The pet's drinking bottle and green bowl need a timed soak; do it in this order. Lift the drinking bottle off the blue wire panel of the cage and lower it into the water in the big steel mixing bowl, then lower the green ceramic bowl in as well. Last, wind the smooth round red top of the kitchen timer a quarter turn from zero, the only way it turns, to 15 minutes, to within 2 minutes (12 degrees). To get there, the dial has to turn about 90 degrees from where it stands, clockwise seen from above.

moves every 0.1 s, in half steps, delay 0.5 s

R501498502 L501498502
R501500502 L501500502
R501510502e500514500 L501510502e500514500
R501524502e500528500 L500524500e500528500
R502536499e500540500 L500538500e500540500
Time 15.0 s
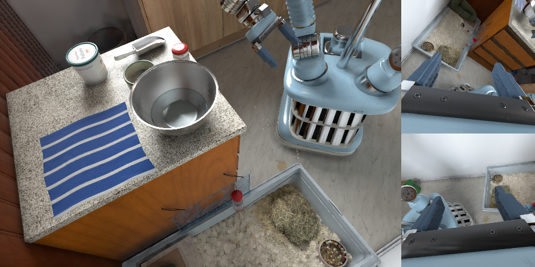C558 R551640403566555449430520431094e565616492 L687629370426556463437461568094e711613467

R502546499e500542500 L501546502e501542502
R501552502e500544500 L503552501e501544502
R501546502e501544502 L503546501e500544500
R501540502e500544500 L501540502e500544500
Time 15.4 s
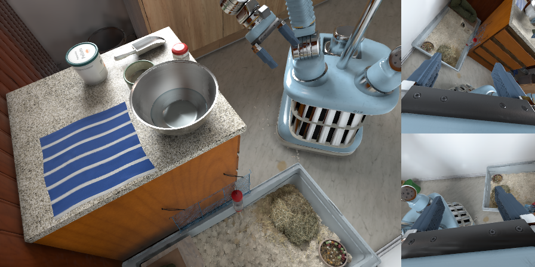C558 R551642403566555449430520431094e565616492 L687631370426556463437461568094e711614467

R501538502e500544500 L501540502e500544500
R501540502e500544500 L501542502e500544500
R502542499e500544500 L501542502e500544500
R502542499e500544500 L501540502e500544500
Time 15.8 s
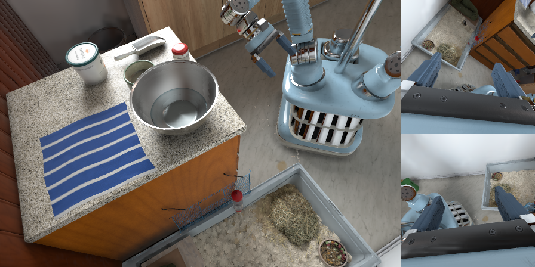C558 R551652403566555449430520431094e565625492 L687641370426556463437461568094e711622468

R501540502e500544500 L500538500e499544498
R501540502e500544500 L500540500e499544498
R501538502e500544500 L501540502e500544500
R500540500e500544500 L503542501e500544500
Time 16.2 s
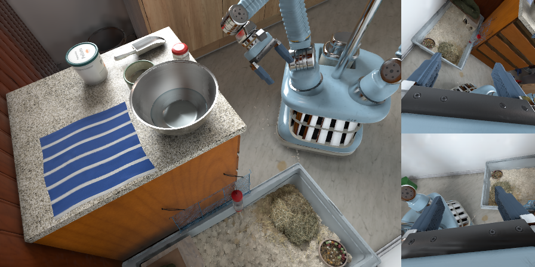C558 R551660403566555449430520431094e565634492 L687650370426556463437461568094e711631468

R500540500e500544500 L503540501e500544500
R500534500e499544498 L500534500e499544498
R501522502e500536500 L501522502e501536497
hold
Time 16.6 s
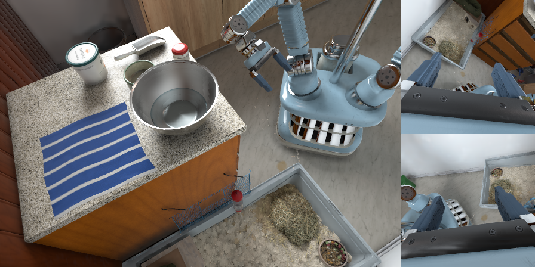C558 R551669403566555449430520431094e565643492 L687659370426556463437461568094e711640468

hold
L500498500
hold
hold
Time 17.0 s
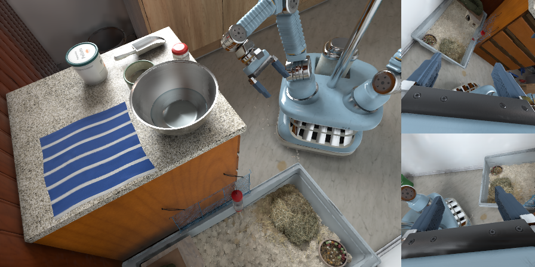C558 R551678403566555449430520431094e565653492 L687667370426556463437461568094e711651467

R502500499
R510510492499492504500
R517522483498482511500
R525536474498474518500
R529546469497470522500
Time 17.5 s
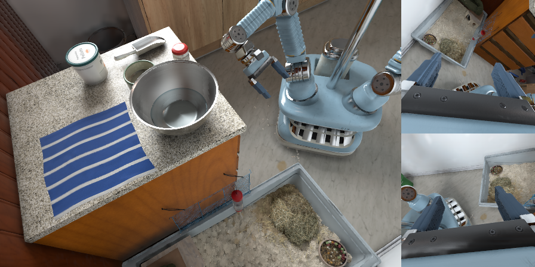C558 R551678403566555449430520431094e565654492 L687667370426556463437461568094e711651467

R530550464498466524500
R532550463498464524500
R530552464497466522500
R530552464497466522500
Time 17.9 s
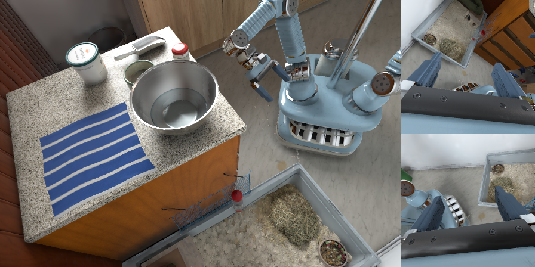C558 R553681401567558454435516426094e565654490 L687668370426556463437461568094e711651467

R530550464498466524500
R530548464498466524500
R530550464498466524500
R528550465497466522500
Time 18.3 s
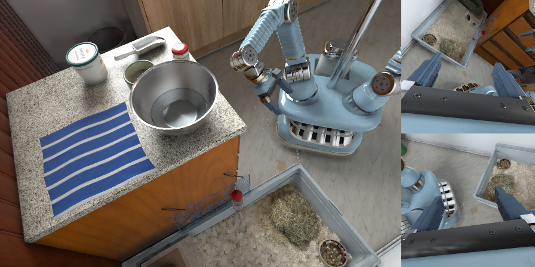C558 R560693392566569471455505411094e563653478 L687668370426556463437461568094e711651467

R527550463497466522500
R527550461497466522500
R527550463496466525500
R527548463496466525500
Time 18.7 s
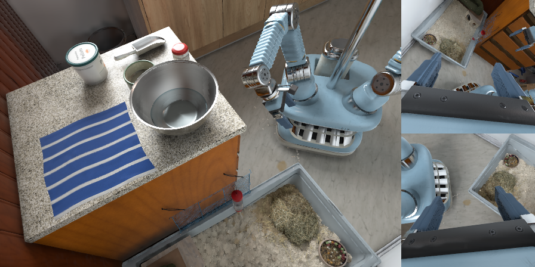C558 R566704385559579485478498402094e563654467 L687668370426556463437461568094e711651467

R525550464498464524500
R527550461497464522500
R524550460497466522500
R522546460497466522500
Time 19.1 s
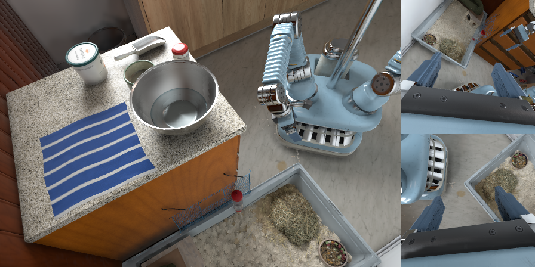C558 R571713378550587496499495400094e564655458 L687668370426556463437461568094e711651467

R520546461498466524500
R517546464500466523500
R511546466501466521500
R507544466503464520500
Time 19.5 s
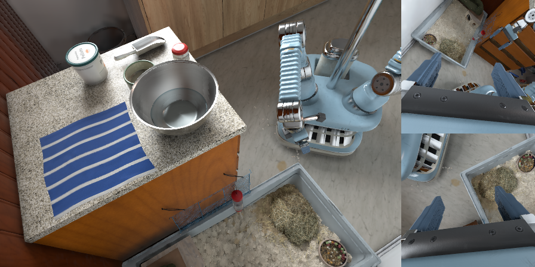C558 R576724370535593505525495403094e567657447 L687668370426556463437461568094e711651467

R503544465505464520500
R499542466507464519496
R493540468507464519500
R487540470509464518500
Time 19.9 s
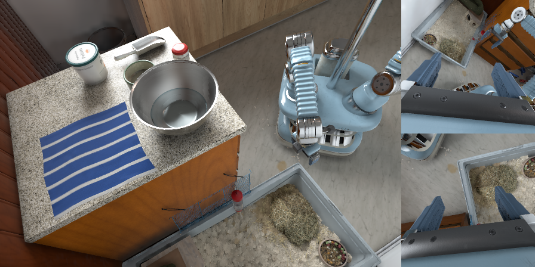C558 R580734362518598511548501412094e572660436 L687668370426556463437461568094e711651467

R482538472510464518500
R478538474512464517496
R475534477514464516500
R471532478515464514500
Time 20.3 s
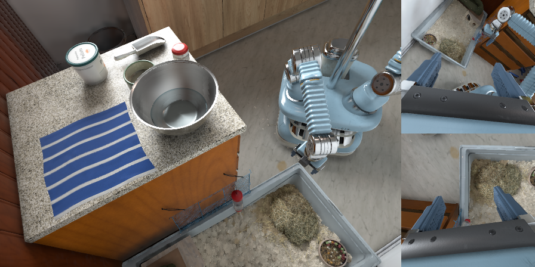C558 R580744355499598518570514430090e578668422 L687668370426556463437461568094e711651467

R465530478517464513500
R461532480519466512495
R458528483520468514500
R452526485522466514500
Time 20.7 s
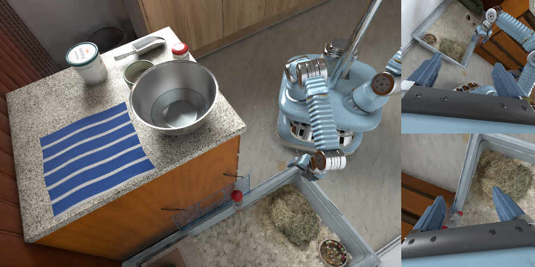C558 R576751350484596524582526448086e582674415 L687668370426556463437461568094e711651467

R449524486524468513500
R445524488524468513495
R443520488524470513500
R443518488526470512497
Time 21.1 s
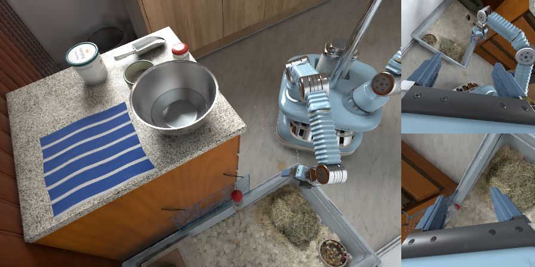C558 R569758345469590530588539474081e585684406 L687668370426556463437461568094e711651467

R441520489527470512500
R440520487526470512497
R440520487526470512500
R442520486526470512497
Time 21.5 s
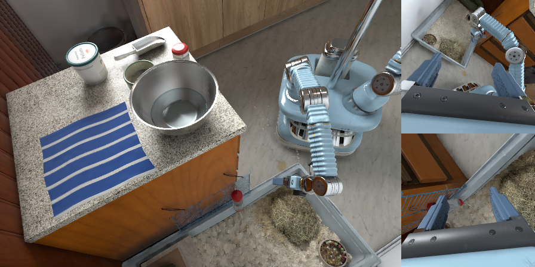C558 R559763343454581536587549501076e586695400 L687668370426556463437461568094e711651467

R445518488524472513500
R454514489521474512500
R463510492516480509500
R474508492510486505500
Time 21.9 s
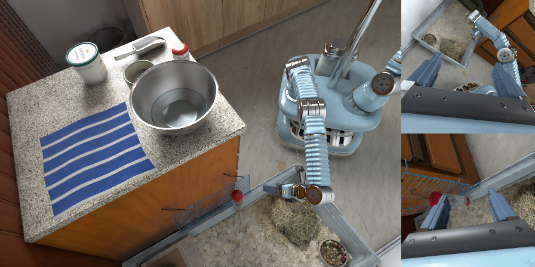C558 R547768340441570539580552528070e586706395 L687668370426556463437461568094e711651467

R485502495505492502500
hold
hold
R501498502
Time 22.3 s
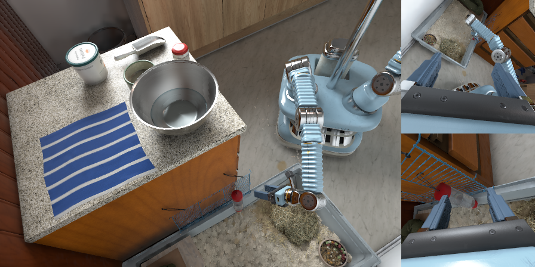C558 R536772337428559538569552551067e586715392 L687668370426556463437461568094e711651467

hold
hold
R495504498504494501500
R490514495511486500500
R485524493518480502500
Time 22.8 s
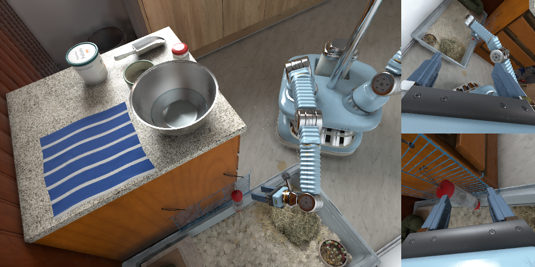C558 R534773336425556536565551556067e585718392 L687668370426556463437461568094e711651467

R482528491520476503500
R479532488522472503500
R479532488522472501500
R479532488522472501500
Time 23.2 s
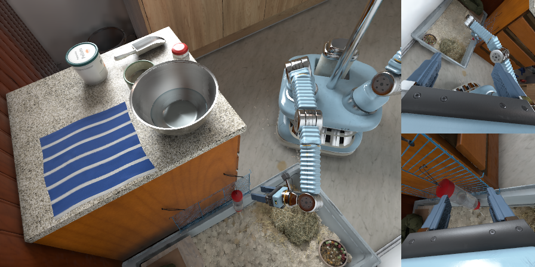C558 R533774336424555535564550559067e586718392 L687668370426556463437461568094e711651467

R481532488522470503500
R481534488522470503500
R481532488522472503500
R481528488520476502500
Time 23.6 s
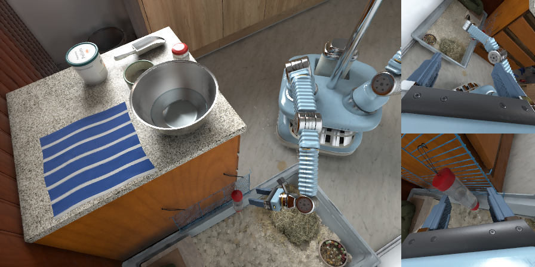C558 R529781334417548528550539578067e586723391 L687668370426556463437461568094e711651467

R483526489518478502500
R487520492513482502500
R492514494509486501500
hold
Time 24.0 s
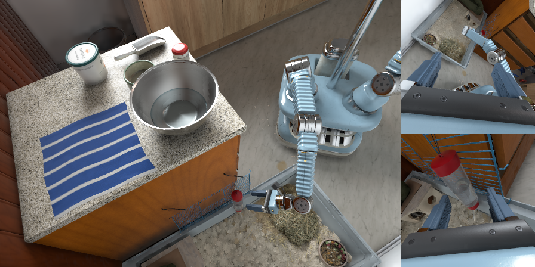C558 R525787332412544520534528590067e586725391 L687668370426556463437461568094e711651467

hold
R501496502500500500500
hold
hold
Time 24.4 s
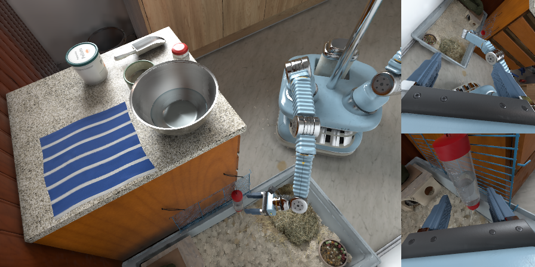C558 R522793330409541512521517596067e586728391 L687668370426556463437461568094e711651467

R500498500
R498500501
R487508500
R475516500499502503500
R471520502
R471520502501502502500
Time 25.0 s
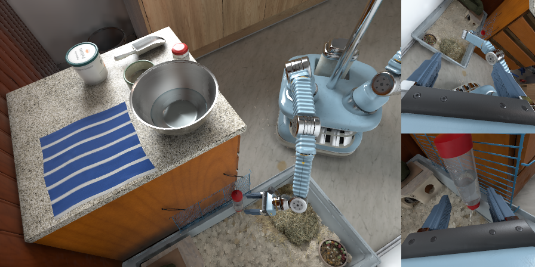C558 R522793329409540511518516597067e586728391 L687668370426556463437461568094e711651467

R474510499
R478506497500502500500
R480500497
R482498496498500501500
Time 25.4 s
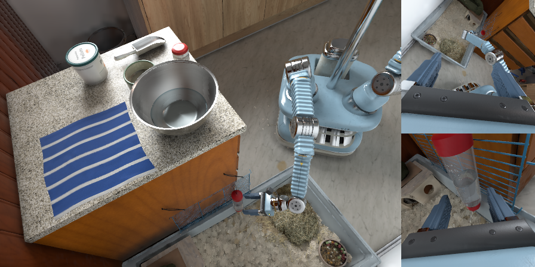C558 R520795329409540511519516597067e584731391 L687668370426556463437461568094e711651467

R487496498
R494498500
hold
R496498501500498500460
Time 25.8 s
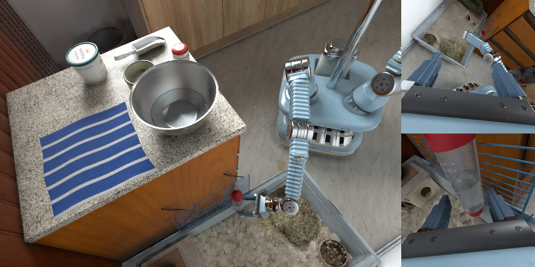C558 R514798329409539512520516597067e581738391 L687668370426556463437461568094e711651467

R496498501500498500460
R497498499500500500460
R500496500500500500460
R500498500500500500490
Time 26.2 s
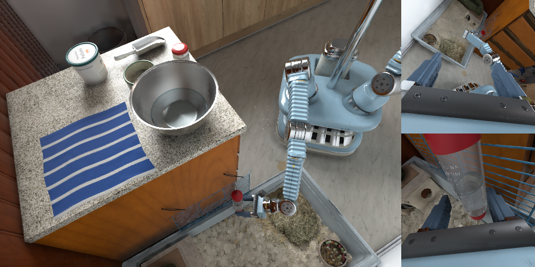C558 R512798328409539513521517596067e580741392 L687668370426556463437461568094e711651467

R500498500500498500490
R500496500500500500490
hold
R501498502500500500500
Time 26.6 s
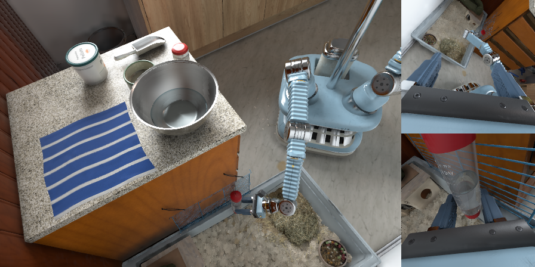C558 R512799328409539513521517596045e580741392 L687668370426556463437461568094e711651467

hold
hold
hold
R518496509499500498500
